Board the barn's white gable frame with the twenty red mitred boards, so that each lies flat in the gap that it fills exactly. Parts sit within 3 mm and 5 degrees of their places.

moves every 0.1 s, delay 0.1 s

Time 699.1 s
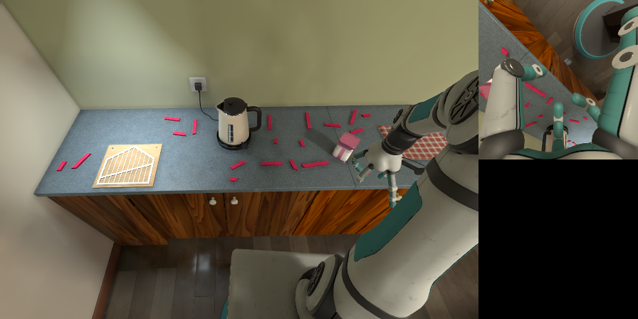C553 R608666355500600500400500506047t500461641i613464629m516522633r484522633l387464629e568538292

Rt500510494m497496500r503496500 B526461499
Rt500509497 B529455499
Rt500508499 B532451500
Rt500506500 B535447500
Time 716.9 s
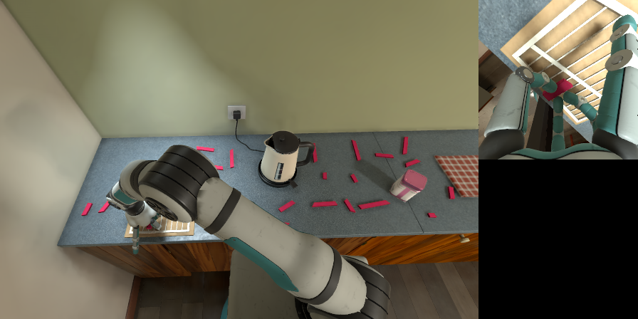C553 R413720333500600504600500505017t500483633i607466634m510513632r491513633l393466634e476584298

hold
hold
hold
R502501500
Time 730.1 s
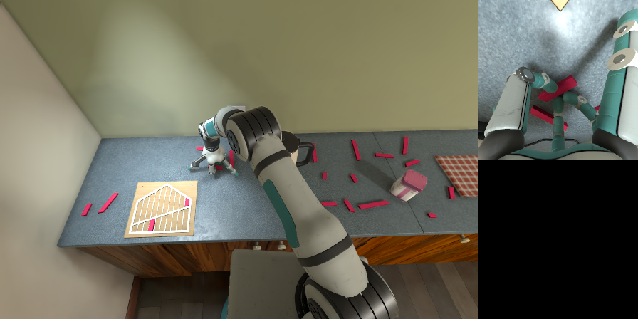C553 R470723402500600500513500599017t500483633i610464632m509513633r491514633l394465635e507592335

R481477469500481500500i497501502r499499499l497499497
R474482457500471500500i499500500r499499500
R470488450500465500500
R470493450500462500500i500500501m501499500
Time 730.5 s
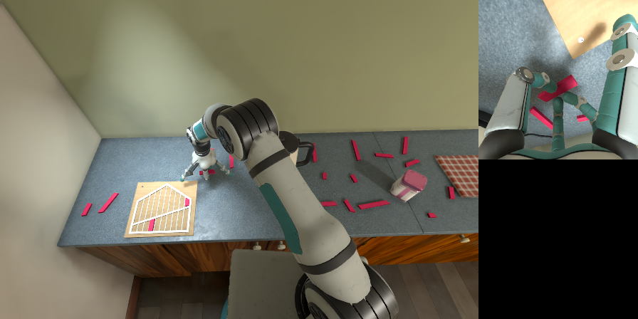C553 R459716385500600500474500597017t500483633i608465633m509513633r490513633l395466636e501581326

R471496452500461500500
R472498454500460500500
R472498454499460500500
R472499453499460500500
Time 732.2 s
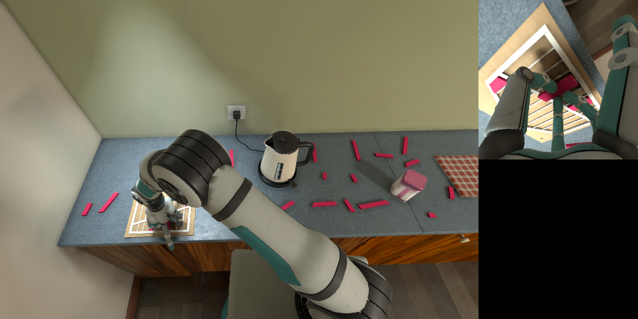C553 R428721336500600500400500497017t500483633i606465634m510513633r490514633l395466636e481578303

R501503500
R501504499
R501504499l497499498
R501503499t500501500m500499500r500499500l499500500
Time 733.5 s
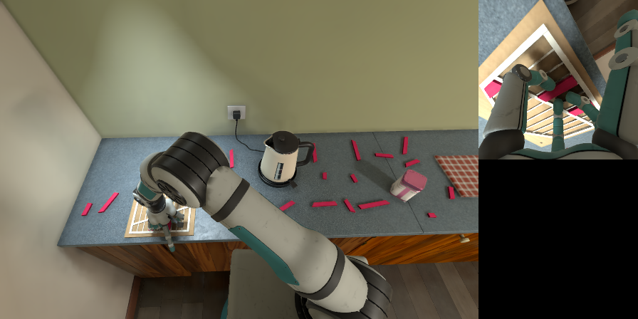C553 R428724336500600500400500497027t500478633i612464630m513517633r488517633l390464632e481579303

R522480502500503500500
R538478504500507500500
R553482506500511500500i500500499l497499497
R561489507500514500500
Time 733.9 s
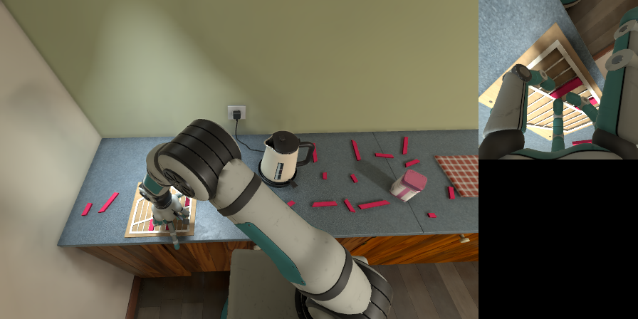C553 R439716338500600500400500504027t500478633i612464630m512518633r487517633l389464631e490568304

R564494508500516500500
R564497508500516499500i504499496
R564499508500517499500i504499496
R564499508501518499500
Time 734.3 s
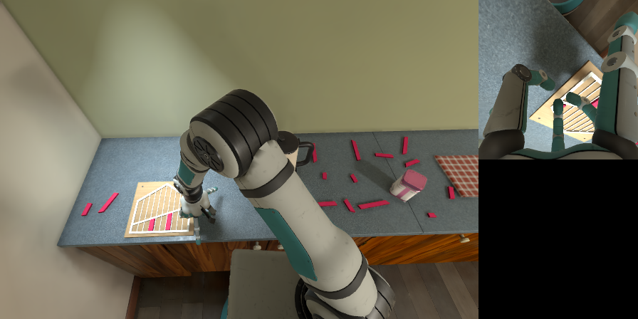C553 R466714342500600500404500527027t500478633i610465632m512518633r487517633l388464630e502560309

R565499508501519499500
R565499508501519499500
R564499508500519499500
R564500507500519499500
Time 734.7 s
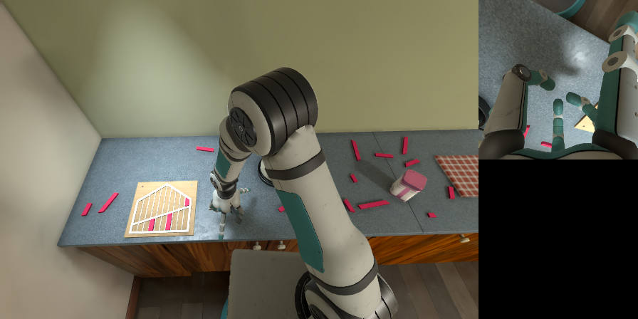C553 R494714345500600501415500553027t500478633i610465632m512518633r487517633l388464630e516556314

R564500508501518499500
R565500508501517499500
R565501508500516499500
R563504508500515499500
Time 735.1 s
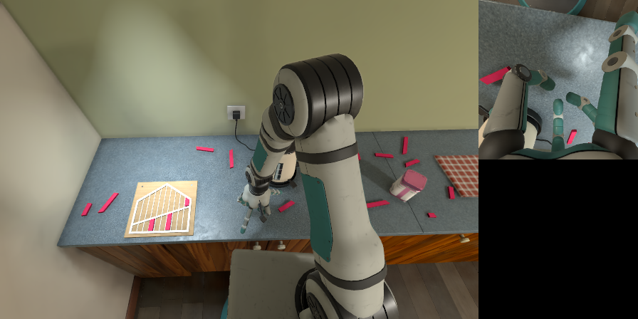C553 R522714349501600501433500574027t500478633i610465632m512518633r487517633l388464630e532554319

R556510507500512499500
R546516506500510499500
R529517504
R514514502501502500500
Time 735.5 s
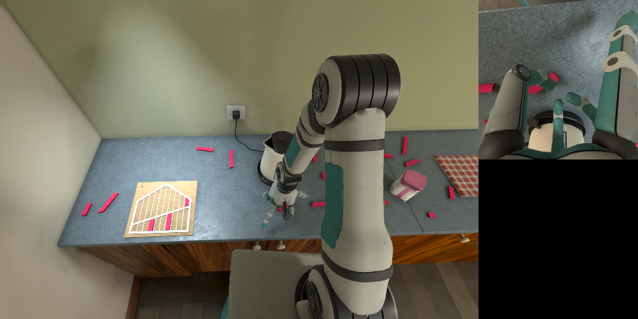C553 R543719352501600501447500585027t500478633i610465632m512518633r487517633l388464630e544559326

R505508500
hold
hold
hold
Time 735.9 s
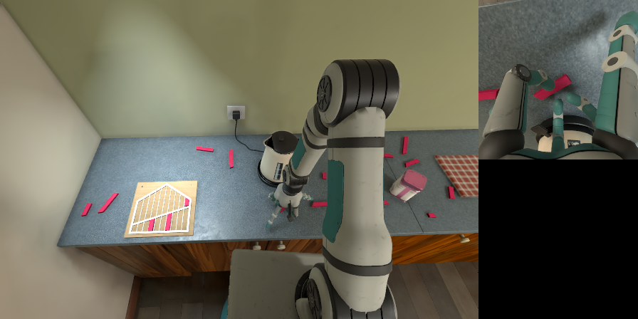C553 R545723352501600501447499585027t500478633i610465632m512518633r487517633l388464630e545561327

R500503500
R500507500
R501508499
R501507499
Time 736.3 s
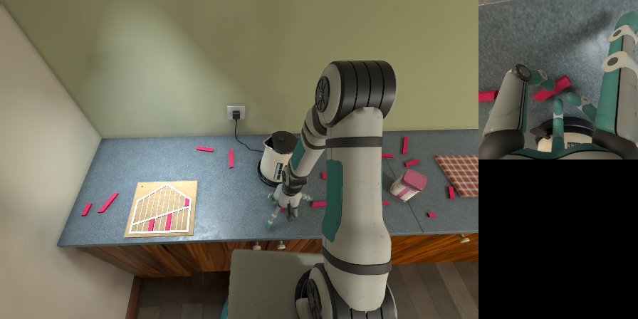C553 R545725352501600501447500585027t500478633i610465632m512518633r487517633l388464630e545563329

R501504499
R501501500t500502500i503499497m499498500r501498500l499500499
R501500499t500505500m497496500r503496500
R500500498t500505500m497496500r503496500
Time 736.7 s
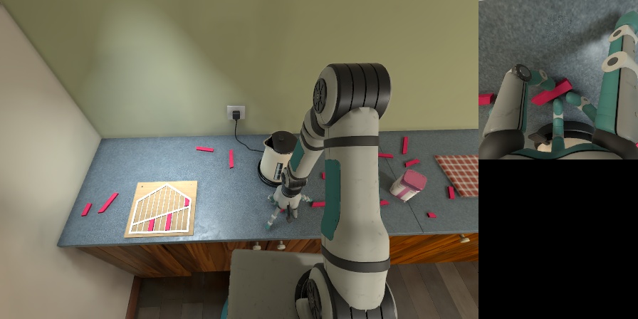C553 R545726353501600501447500585025t500479633i610465632m512517633r488517633l389464631e545564330

Rt500505500m497495500r503496500
Rt500505500m497495500r503496500l498499498
Rt500501499m499499499r501499499
Rt500501498i502499498m499498498r501499498l499500499
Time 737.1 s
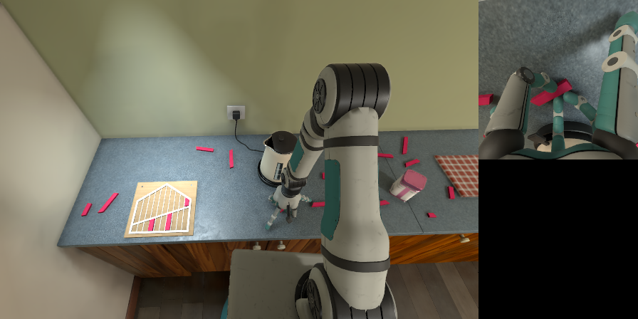C553 R545726352501600501447500585017t500484634i609465632m509514634r491514634l389464631e545564330

R501499499i501499499l501500500
R500494499m500498498r500498499l501500501
R496487498500499500500i501500499r499499499
R485480497500497500500
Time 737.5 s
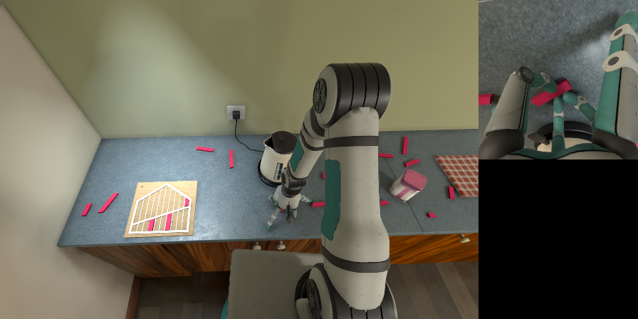C553 R545725352501600501447500585016t500483633i610464632m509513633r491513633l392465633e544562328

R473476494500494500500
R458478491500490500500
R445483490500487500500
R439490489500484500500
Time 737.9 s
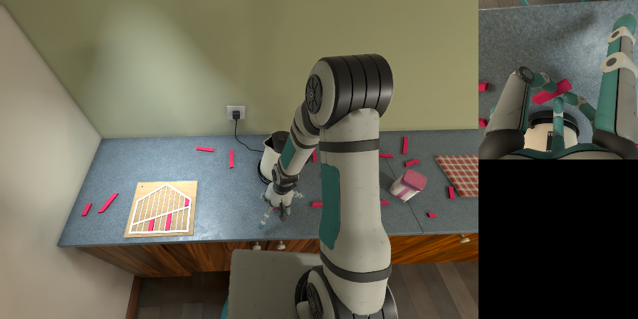C553 R530716350502600502438500578017t500483633i607465634m509513632r490513632l390464632e532555320

R438494489500483500500i502499498m501499500r500499500l501500501
R437497488499482501500
R437499488499481501500
R437500488500480501500
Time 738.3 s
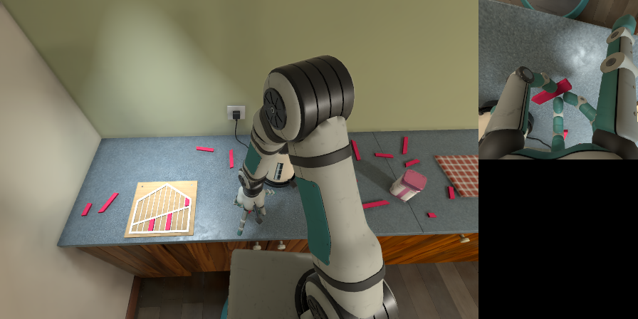C553 R503714345502600502420500560017t500483633i607465635m509513633r490513632l391464632e516555314

R437500489500480501500
R437499489500480501500
R437499488499480501500
R437499488499481501500
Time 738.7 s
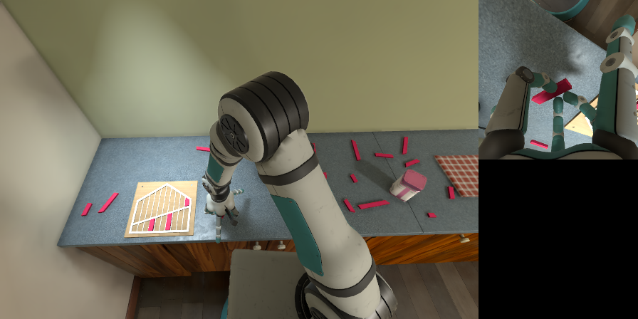C553 R476714341501600502406501533017t500483633i607465635m509513633r490513633l391464633e502559308

R438500489500482501500
R439502489500483501500
R441504489500485501500
R449509490500489501500
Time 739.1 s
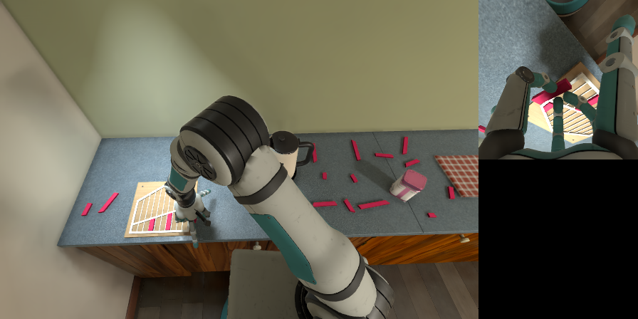C553 R448715336501600502400501507017t500483633i607465635m509513633r490513633l391464633e490566303

R460513492500492501500
R477514495500495501500
R491511498
R499506499
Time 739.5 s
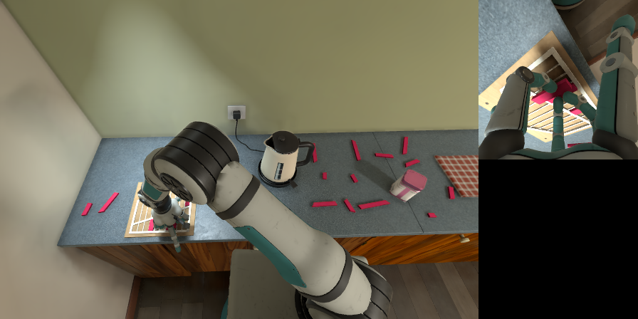C553 R434720334501600502400501496017t500483633i607465635m509513633r490513633l391464633e483574302

hold
hold
hold
R500501499
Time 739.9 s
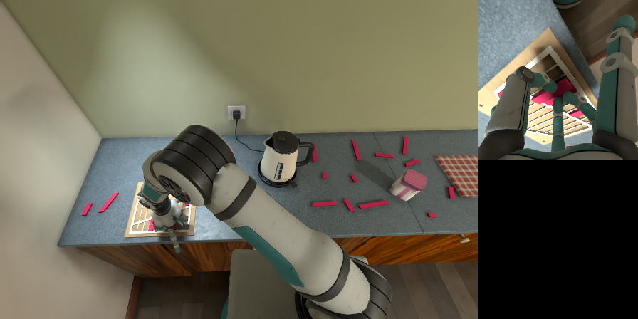C553 R433721334500600502400500497017t500483633i607465635m509513633r490513633l391464633e483574302

R500503499500501500500
R501503499
R501503499i502499498
R501502499t500501500i501500499r500499500
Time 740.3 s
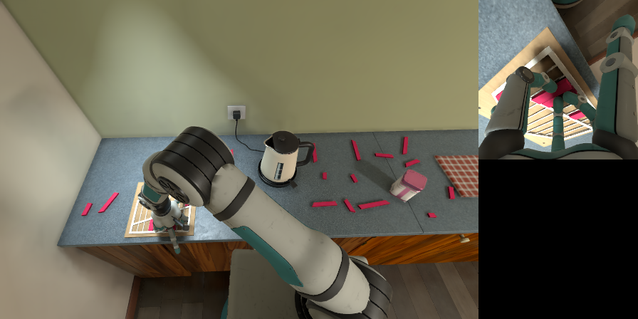C553 R433723334500600502400500497017t500483633i607465635m509513633r490513633l391464633e482576302

R501502499t500499500i501500500m500501500r500501500
Rm501501500r499501500
Rt500498500
Rt500498500m502502500r499502500
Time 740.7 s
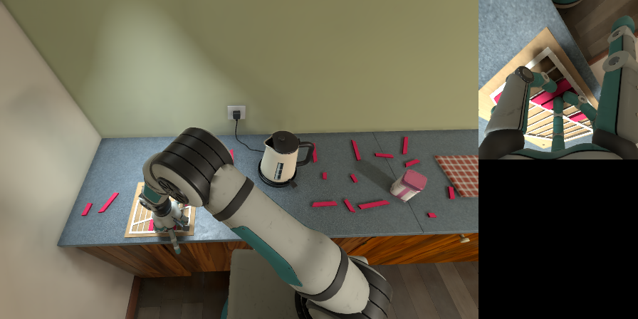C553 R433724334500600502400500497019t500482633i606466635m510514633r490514633l391464633e482576302

Rt500496500m503504500r498503500
Rr498503500
Rt500498500i502499498l498500499
R502496499i504498497l497499498
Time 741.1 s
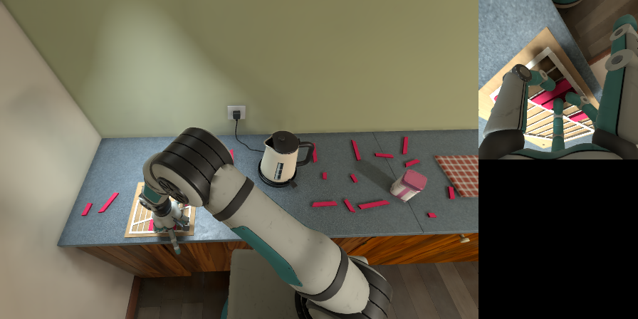C553 R433724334500600502400500497026t500478633i607465634m513517632r488517633l391464632e482576302

R504490498
R512484496500505500500i503499497l498499498
R528479491500516500500i502500498
R543480487500526500500i502500498l498500499
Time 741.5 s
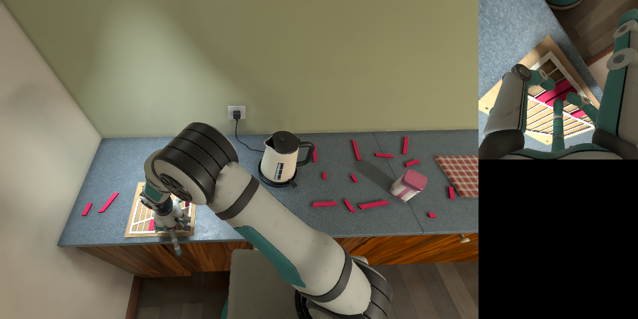C553 R439718332500600502400500508027t500478633i611464631m513517633r488517633l388463630e486569301

R553485486500534500500
R556491487500539500500
R554496488500540500500
R552499490499539500500
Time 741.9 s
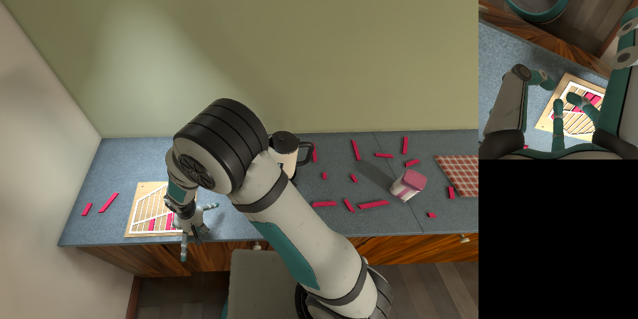C553 R461714326500600502419499559027t500478633i612464629m513517633r488517633l389464631e496558300

R549499493499539500500l498499498
R547499495500540500500
R546499496500540499500
R545499497500540500500
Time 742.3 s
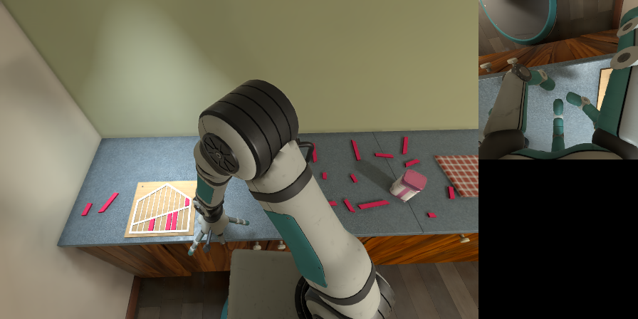C553 R482714324501600501467500594027t500478633i612464629m513517633r488517633l387463629e504554302

R544499498500539500500
R544500499500539500500
R543500501500540500500
R542499502500540500500
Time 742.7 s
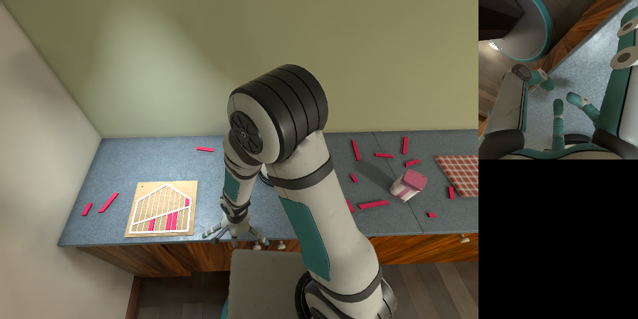C553 R501714324500600500526500597027t500478633i612464629m513518633r488517633l387463629e513552307

R541499503500539500500
R541499504500539500500
R541499505501539500500
R541499506501539500500
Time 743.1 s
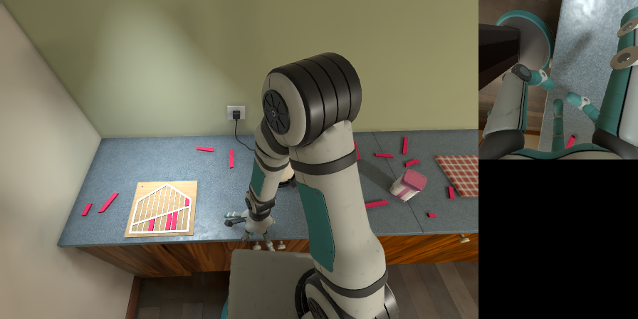C553 R518714326500600500576500565027t500478633i612464629m513518633r488517633l387463629e524550312

R541499507501539500500
R541499509501539500500
R542499510501539500500
R542500511500540500500
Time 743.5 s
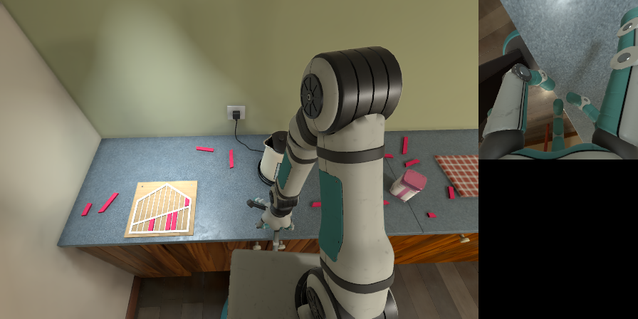C553 R535714330500600501599500511027t500478633i612464629m513518633r488517633l387463629e538550316

R542500511500540500500
R543501513501539499500
R544501514501539499500
R544500516500539499500
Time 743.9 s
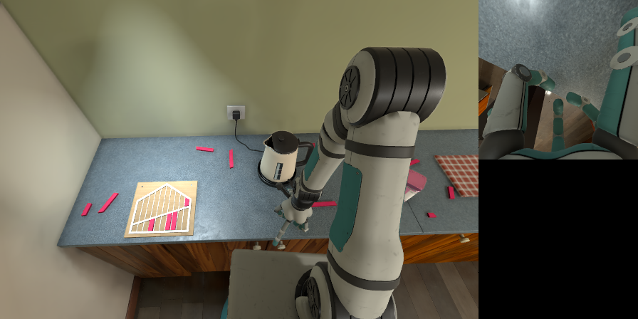C553 R553714336500600502588501453027t500478633i612464629m513518633r488517633l387463629e552551317

R545499519500539499500
R547500523500539499500
R549501525500540499500
R549505526500538499500
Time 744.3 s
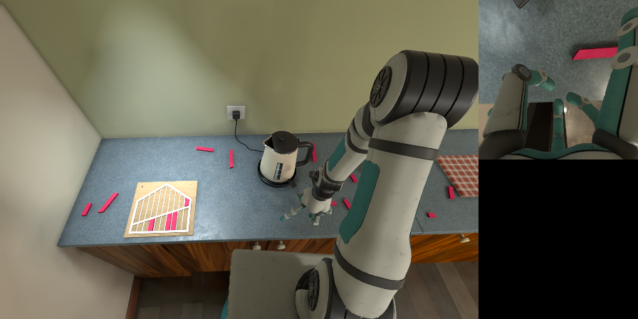C553 R573714346501600500546500411027t500478633i612464629m513518633r488517633l387463629e564554318

R546511527501534499500
R536516522501527499500
R521517513500515499500
R508513505500506500500
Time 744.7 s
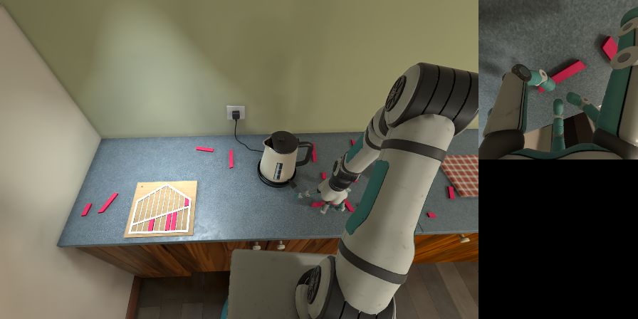C553 R588721355502600500508500400027t500478633i612464629m513518633r488517633l387463629e573562323

R502506501
R500501499
hold
hold
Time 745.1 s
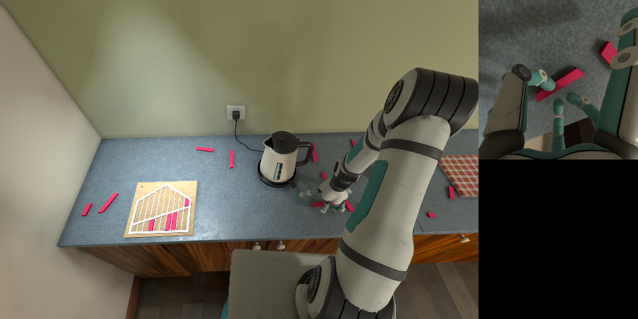C553 R589723356502600500507500400027t500478633i612464629m513518633r488517633l387463629e574564324

hold
hold
hold
R499499499
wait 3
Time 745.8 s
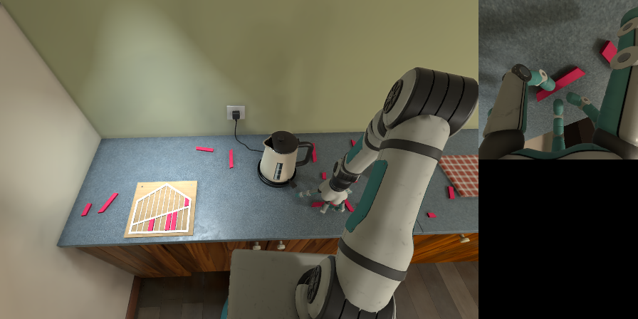C553 R589723356502600500507500400027t500478633i612464629m513518633r488517633l387463629e574564324

R500504499
R500508500
R500508500
R500506499
R500503499
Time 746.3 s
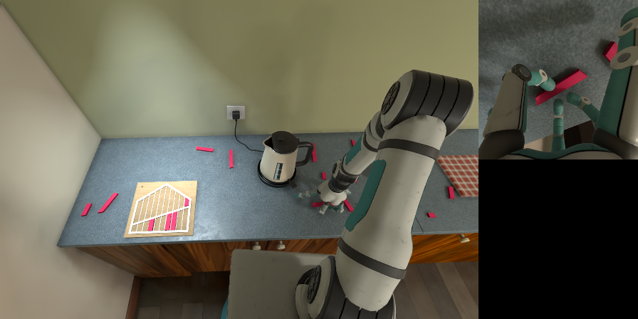C553 R589726356502600500507500400027t500478633i612464629m513518633r488517633l387463629e575567326

R500502499t500502500m499499500r501498500
Rt500505500m497496500r503496500
Rt500505500r503496500
Rt500505500m497496500r503496500
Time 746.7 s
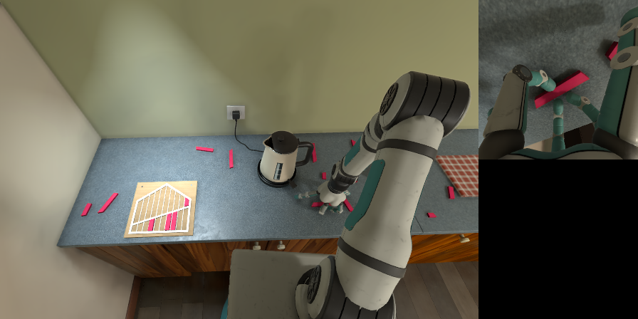C553 R589727356502600500507500400022t500481633i612464629m512516633r489515633l387463629e575567326

R499499499t500505500m497496500r503496500
Rt500501500m500499500r500499500
Rt500501498i498500502m499499498r500498498l502501501
R500499499i497501503l503501502
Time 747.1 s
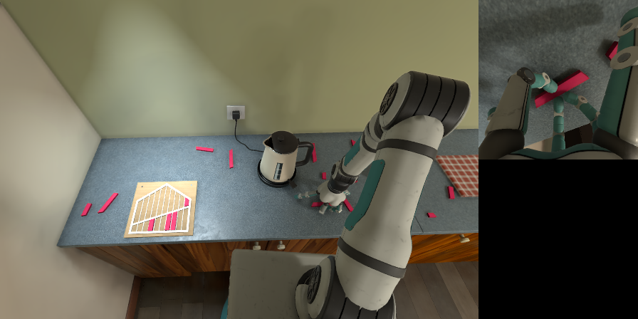C553 R588726356502600500507500400017t500484634i612464629m510514634r491514634l387463629e575567327

R499492498i496501504l503501502
R495483497500497499500i496501503m500499500l503501503
R482474492500487499500
R467469485500476500500
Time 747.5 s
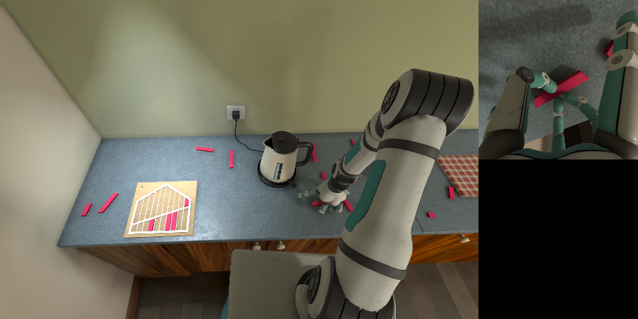C553 R586722355503600500511500401017t500483633i608465633m509514632r490513633l391464632e571561323

R455473481500468500500i499500501l502501502
R448481480500463500500
R447488482500461501500
R449493484500460501500
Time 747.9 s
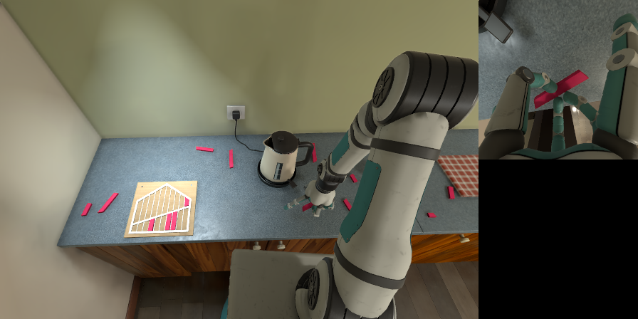C553 R567712348503600502557500418017t500483633i607465634m509514633r490513633l393465634e557551317

R451496486499460501500
R452498488499460501500
R453499491500460501500
R454499492500460501500
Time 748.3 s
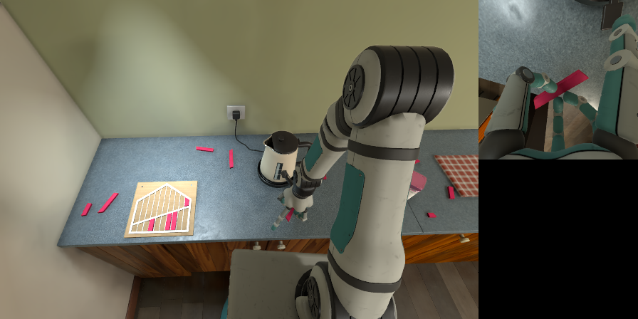C553 R546710342501600502594499465017t500483633i607465635m509514633r490513633l393466634e544549315

R456499494500460501500
R456500495500460501500
R457500497500461501500
R457500498500461500500
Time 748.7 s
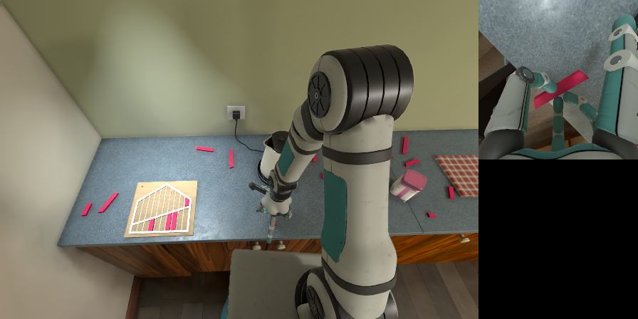C553 R526710340500600502597500524017t500483633i607465635m509514633r490513633l393466634e532549313

R458500499500460500500
R458499500500460501500
R459499501500461501500
R459499502500461501500
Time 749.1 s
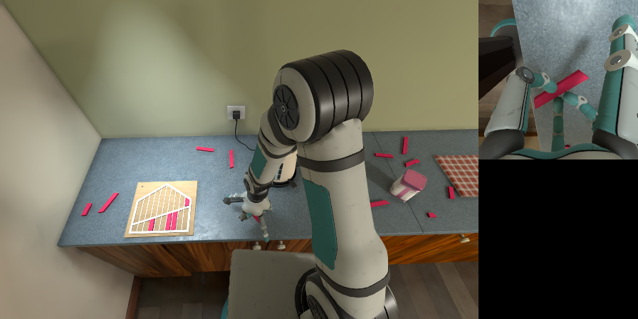C553 R508710340499600502566499575017t500483633i607465635m509514633r490513633l393466634e521551311

R458499503499460501500
R458499504499460500500
R458499505500460501500
R458500506500460501500
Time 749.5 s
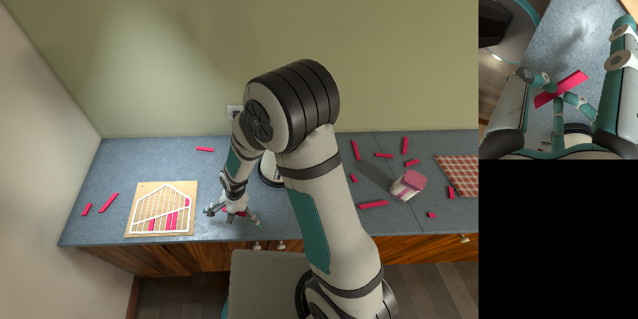C553 R489710342499600500513500599017t500483633i607465635m509514633r490513633l393466634e512554309

R457499508500461501500
R457499509500461500500
R456499510500460501500
R454499511500460501500
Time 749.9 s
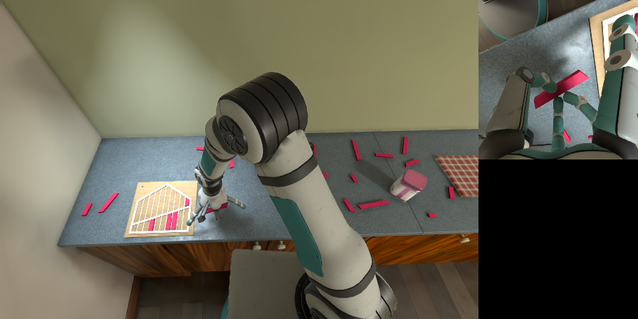C553 R470710346499600499455500589017t500483633i607465635m509514633r490513633l393466634e503559309

R453499512500460501500
R451500513500460500500
R448503515500460500500
R446507517500461501500
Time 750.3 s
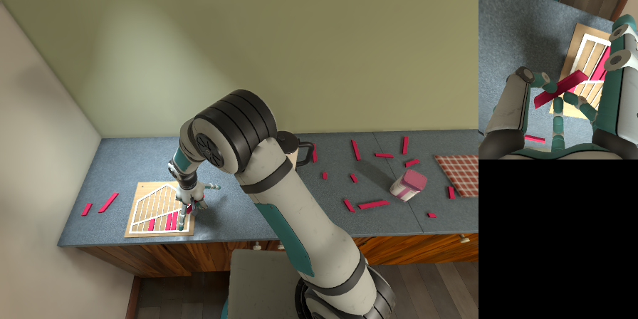C553 R449711352500600498412501548017t500483633i607465635m509514633r490513633l393466634e493569311

R450514517500465501500
R457520515501470501500
R473521509501481501500
R489517504501492501500
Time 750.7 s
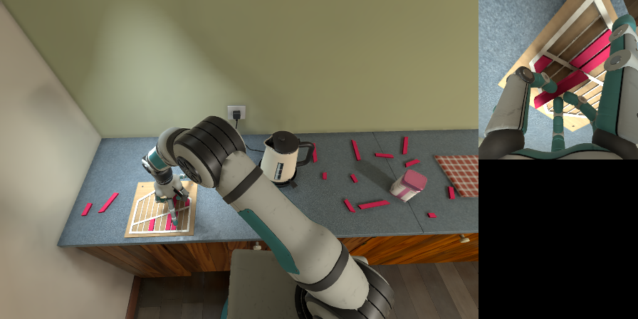C553 R428718359501600498400501500017t500483633i607465635m509514633r490513633l393466634e485585313

R498508501501497501500
R501502499
hold
hold
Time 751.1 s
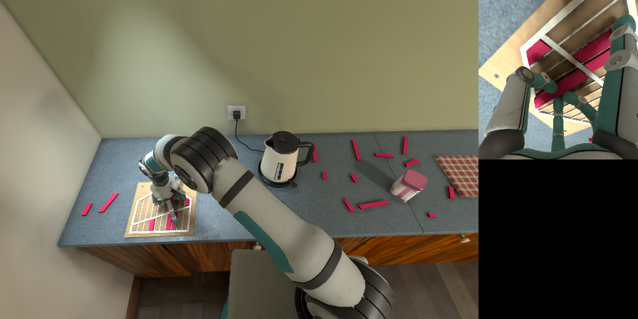C553 R427722359500600498400500496017t500483633i607465635m509514633r490513633l393466634e484588314

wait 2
R501498499
R502498499
R502498499
hold
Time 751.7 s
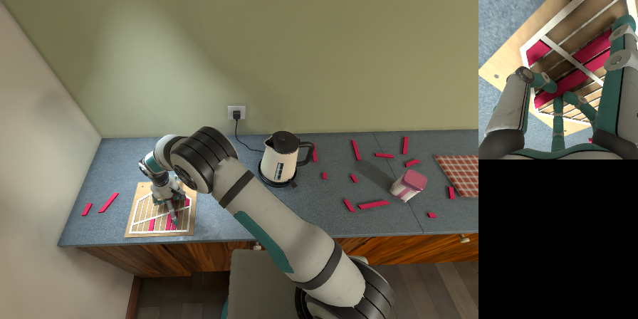C553 R427722359500600498400500496017t500483633i607465635m509514633r490513633l393466634e484587314

hold
R500500499
R500502500500499500500
R501503500
